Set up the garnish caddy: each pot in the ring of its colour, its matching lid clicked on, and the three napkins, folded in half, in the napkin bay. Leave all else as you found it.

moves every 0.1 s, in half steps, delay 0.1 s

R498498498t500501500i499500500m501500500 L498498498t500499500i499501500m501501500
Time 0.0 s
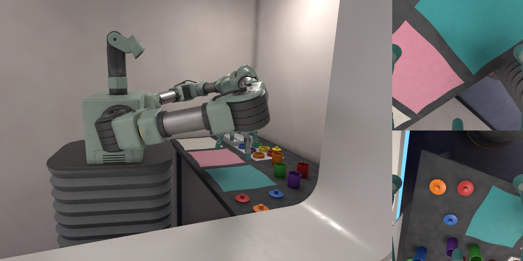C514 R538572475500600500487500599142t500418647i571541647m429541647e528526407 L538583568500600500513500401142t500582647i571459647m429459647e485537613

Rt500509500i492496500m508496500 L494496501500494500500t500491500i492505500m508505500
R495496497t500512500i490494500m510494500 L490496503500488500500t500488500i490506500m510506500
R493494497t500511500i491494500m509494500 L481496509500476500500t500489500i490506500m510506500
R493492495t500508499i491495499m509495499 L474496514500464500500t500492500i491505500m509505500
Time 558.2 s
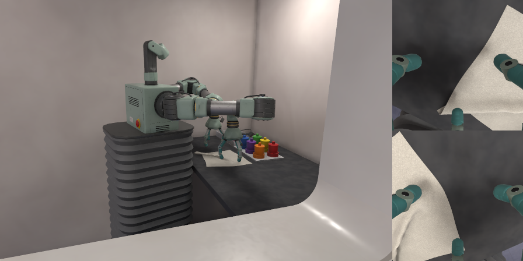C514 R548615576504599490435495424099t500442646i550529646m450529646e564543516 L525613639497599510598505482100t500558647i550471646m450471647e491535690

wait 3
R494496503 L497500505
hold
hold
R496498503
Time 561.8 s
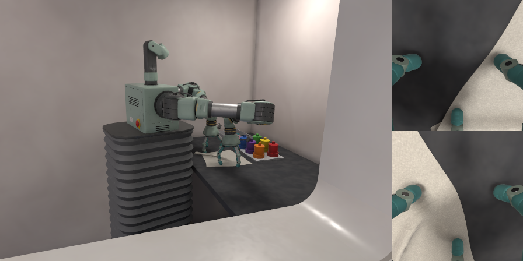C514 R547624581509599492438499422099t500442646i550529646m450529646e566549522 L523624638501599511599501484100t500558647i550471646m450471647e492542690

hold
Lm500501500
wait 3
R498500498
R497500496 L496500501502498498500m500501501
R497498494
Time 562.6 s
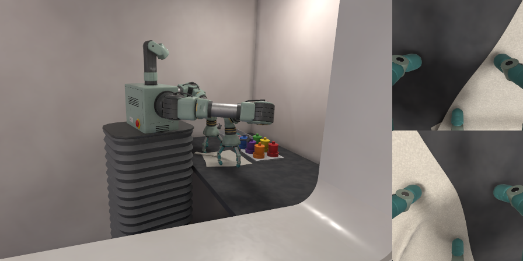C514 R547624581508599492438499422099t500442646i550529646m450529646e566549522 L523624638501599511599501484100t500558647i550471646m450471646e492542690

R497498492m500500501
R497498490m500501501 L498500500
R498500488
R498500488m501503500
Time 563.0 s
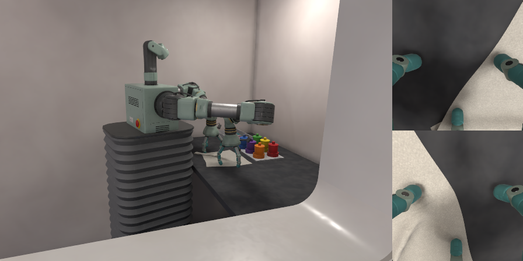C514 R547624580508599492438499422099t500442646i550529646m449527647e566549521 L523624638501599511599501485100t500558647i550471646m450471647e491542690

R498500488
R498500488m503504500
R499498490m503504500
R497498490 L498500498
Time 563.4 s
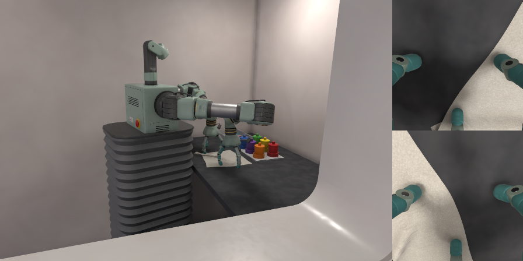C514 R547624578508599492437499422100t500442646i550529646m448527647e565549519 L523624638501599511599501485100t500558647i550471646m450471647e491542690

R497498490500500498500m503503500
R497500490
R499498490
R499498490 Lm499502500
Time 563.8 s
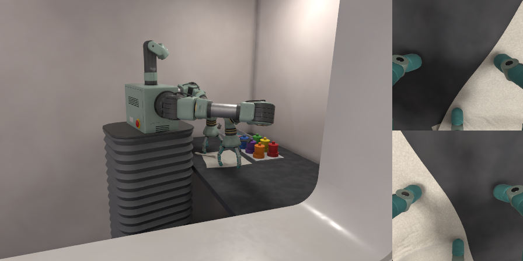C514 R547624577509599492437499422100t500442646i550529646m450530646e565549517 L523624638501599511599501485100t500558647i550471646m450471647e492542690

R499500490
R499500492m501501501
Lm498502500
Rm502501501
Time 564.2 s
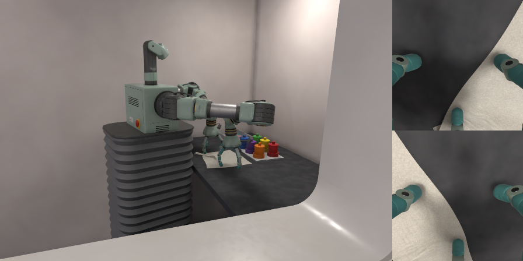C514 R547624575509599492437500422100t500442646i550529646m450530646e564549515 L523624638501599511599501485100t500558647i550471646m451471647e492542690

R498500498
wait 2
R498500498498500498500
R498502498498500500500 L498502500m498501500
R498504498m503502500 L500504500500498502500
R498504500498500502500
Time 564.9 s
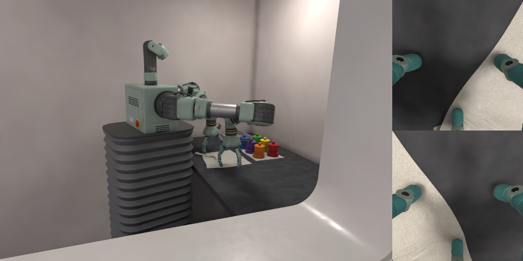C514 R547624575508599492437499422100t500442646i550529646m449529647e564548515 L523624638501599511599501485100t500558647i550471646m450471646e492542690

R498504500496500503500 L500504500501500504500m498501501
R500504500496500503500 L500504500501500504500
R500504498496500503500
L498504500500500502500
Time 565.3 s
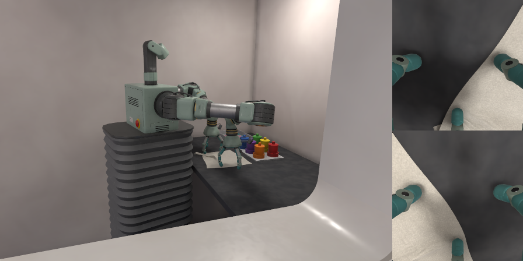C514 R547624575506599491437496423099t500442646i550529646m450529647e564549516 L523624638498599511599503485100t500558647i550471646m450471647e492543690

R498502498498498502500 L498504500500500502500m497502500
R498502498498498500500
L498502500
hold
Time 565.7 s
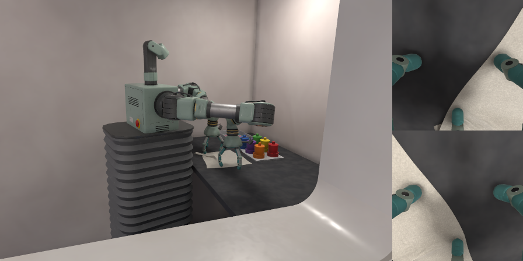C514 R547625575504599490437495422099t500442646i550529646m450529647e564549516 L523625638496599510599505485100t500558647i550471646m450471646e492543690

L498502498
R498502498
Lm497501501
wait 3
Lm496500500
L498504500502498500500
R498504498498500500500
hold
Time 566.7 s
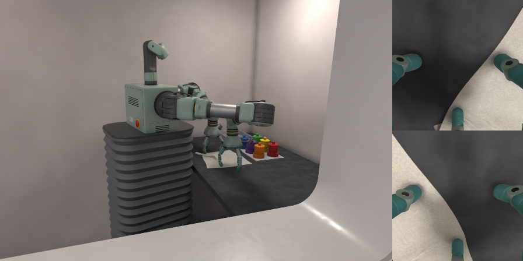C514 R547625575504599490437495422099t500442646i550529646m450529647e564549516 L523625638496599510599506485100t500558647i550471646m450471647e492543690

R498502498 L498502500500500500500m496500500
Lt500500499
hold
R498502498 L498502498
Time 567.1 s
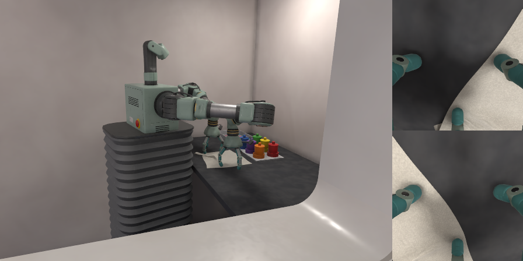C514 R547625575503599490437494423099t500442646i550529646m450529646e564549516 L523625638496599509599506485100t500558647i550471646m450471647e492543690

L498502498m496500500
hold
hold
L498504498t500500501
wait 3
R498504498498498500500 L498502498
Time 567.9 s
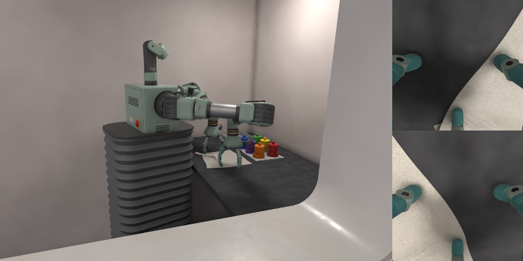C514 R547625575503599490437494423099t500442646i550529646m450529646e564549516 L523625638496599509599506485100t500558647i550471646m450471647e492543690

hold
Lm495500500
R497502496498500500500t500499501
hold
hold
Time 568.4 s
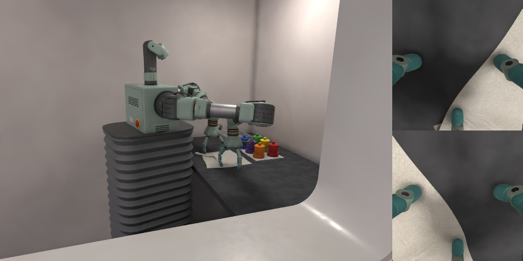C514 R547625575502599490437493423099t500442646i550529646m450530647e564549516 L523625638496599509599506485100t500558647i550471646m450471647e492543690

hold
Rm500501500
L498504498
Rm500501500
Rm499500500 Lt500500499
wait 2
R498504500t500508500i492496500m507495500 Lt500492500i493504500m506504500
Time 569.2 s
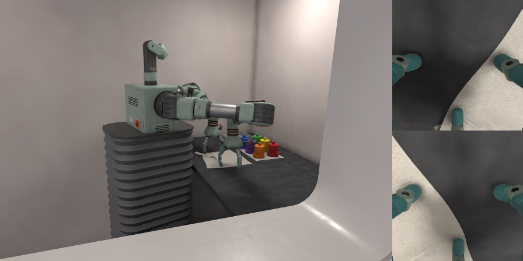C514 R547625575503599490437494422099t500442647i550529646m451530647e564549515 L523625638496599509599506485100t500558646i550471646m450471647e492543690

Rt500512500i489494500m510493500 Lt500488500i489506500m510506500
R496504503i489494500 L497502496
Rt500511500i495497500m510493500 L497502496t500490500i491505500m510507500
R494502501i496498500m504497500 Lt500495500i496503500m509506500
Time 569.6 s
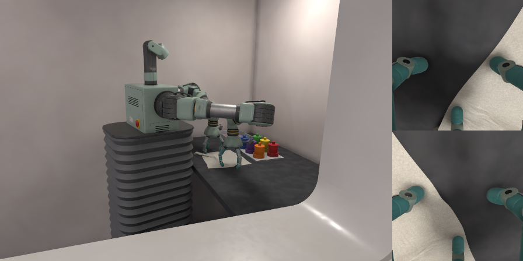C514 R548625575503599490437494422085t500447647i541524646m456526647e564549516 L523625638496600509599506485085t500551646i542476647m455473646e492543690

R494504503t500510500i497498500m504497500 L500504498t500496500i497502500m504503500
R494504503t500505500m504497500 L500504498t500496500m504503500
R494504503t500505500 L500504498t500495500
R494504503t500505500m504497500 L499502496
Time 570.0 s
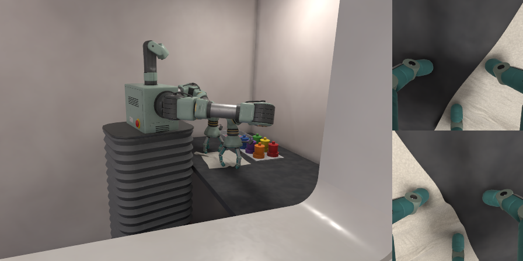C514 R547625576503599490437494423076t500452647i538521646m460524647e565549517 L523625637496599509599506485076t500546646i537479647m459474646e493543689

R492504503m503497500
R492502503t500505500 L499504496m503505500
R492504503t500505499i494497499m505496499 Lm503505500
Rt500514497i483491496m516490496 L499504496
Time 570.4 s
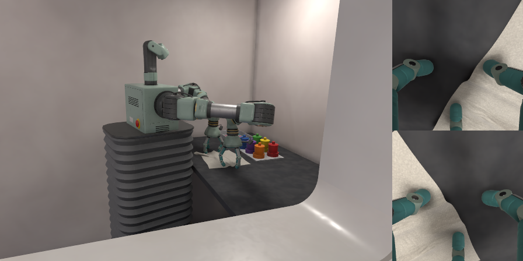C514 R547625576503599490437494423072t500454647i537521646m463523647e565549517 L524625636496599509599506485073t500544646i537479647m460474646e493543689

R494502503t500521495i475486492m524485492 Lt500500501m499503500
R496502501t500517496i482489494m518489494 Lt500492499i489506498m509509499
R498500500t500492502i513507503m488506503 L498502498t500484497i480512494m519514496
R498498500500500500500t500486504 L498498500500500500500t500482496i478513493m522515494
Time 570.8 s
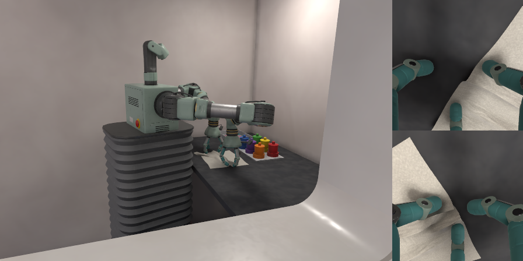C514 R547625577502599489437493423029t500472643i516510641m482510641e565550518 L524625636496599509599505485070t500542646i535480646m462475646e493544688

Rm481511505 Lt500482496i482510494m519512494
Rt500489503 Lt500486497i487507496m513508496
R498500502t500490502m493504501 Lt500489498i491505498m509506498
Rt500490502 Lt500491498i492504498m507504498
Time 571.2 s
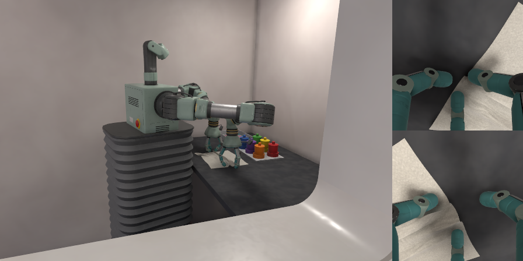C514 R547625576502599489437493423061t500464646i535520646m466519646e565549518 L524625636496599509599505485020t500521642i512493639m484491640e493544688

Rt500489502m495503501 Lt500510505i515492508m489493507
Rt500489502 Lt500521506i524486508m479488507
Rt500489501 Lt500526505i528484507m475486506
Rt500489501
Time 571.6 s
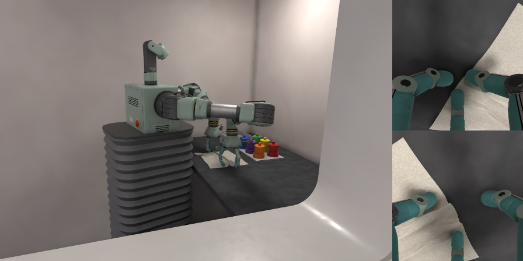C514 R546625576502599489437493423066t500461646i536521646m463521647e565549518 L524625636496599509599505485030t500525645i518489645m480489645e493544688

Rt500489501 Lt500510500
Rm498501500 Lt500506500
Lt500504500
Lt500503500
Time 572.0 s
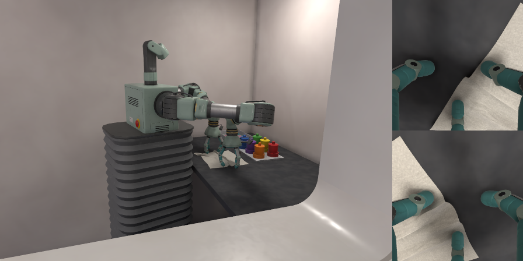C514 R546625576502599489437493423069t500458646i536521646m462522647e565549518 L524625636496599509599505485067t500542646i536479647m464480646e493543688

Rm499501500
Rm499500500
hold
Rm500500501 Lt500500501m499499501
Rt500492501m500500501
Rm501500500
Lt500499500m499499500
hold
Rm501499500 L498496500
Rt500494501 L498490500
L498486500
L498484500
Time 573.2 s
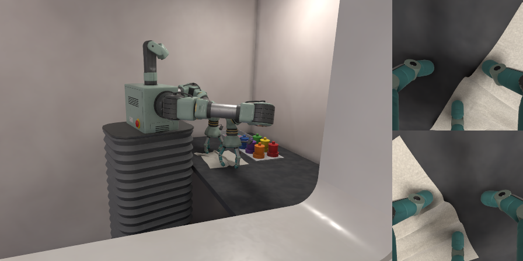C514 R546625577502599490437493423069t500457647i536521646m463522647e565549518 L524624636496599509599505485069t500543647i536479647m464479647e493543688

hold
Rt500495501
Rm501498499
hold
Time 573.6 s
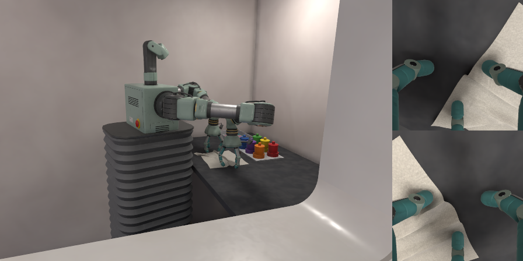C514 R547625577502599490437493423068t500457647i536521646m463521646e565549518 L524623636496599509599505485069t500543647i536479647m463479647e493542688

Rm502498499
Rt500495501m500500501
Rm500501501 L496498501t500507500i507496500m494497500
L496498499500502500500t500509500i509495500m492495500
Rt500495501 L494496499
L494496499
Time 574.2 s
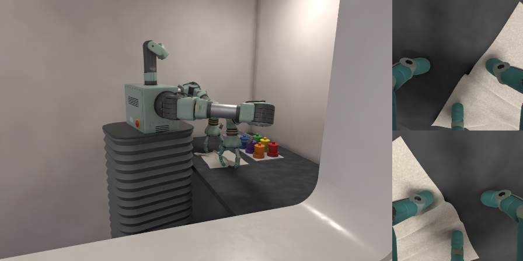C514 R547625577503599490437494423067t500458647i536521646m464520647e565549518 L524623636496599509599505485082t500549647i542476647m458476647e493542688

Rt500496501 L493496497500502500500m498499500
Rm499501500 L493496497500504500500t500501500
L493496497
L493496497
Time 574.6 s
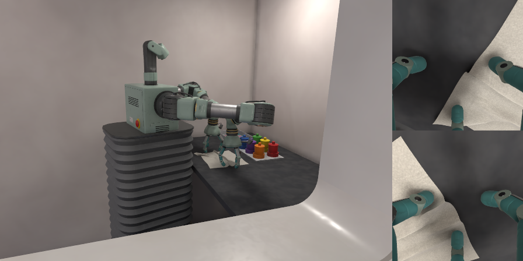C514 R547625577503599490437494423067t500458647i536521646m464520647e565549518 L523622635496599509598506483087t500552647i545474647m455474647e493542688

Rm499501500 L494498499500502502500
hold
hold
L498498500
